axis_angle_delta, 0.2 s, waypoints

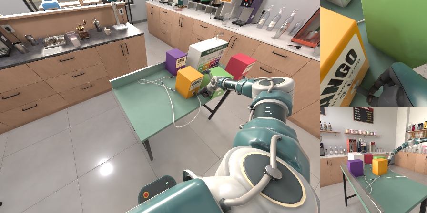R 549 -552 54, 29 57 -77, 24 -82 -51, 0, tips 15 41 123, 16 58 126, 7 45 63, -10 43 56, -22 41 51. Base. Camera 119 -38 686, 56 -24 -80, -40 -92 0

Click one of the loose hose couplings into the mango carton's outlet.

position: 0.4 0.3 0.1; rotation: 0.29 -0.91 0.30 0.8; thumb: 0.5 3.3 -1.8; index: 0.8 -3.6 -2.1; middle: 0.0 0.0 0.0; ring: 0.0 0.0 0.0; little: 0.0 0.0 0.0
base: 0.0 0.0 0.0
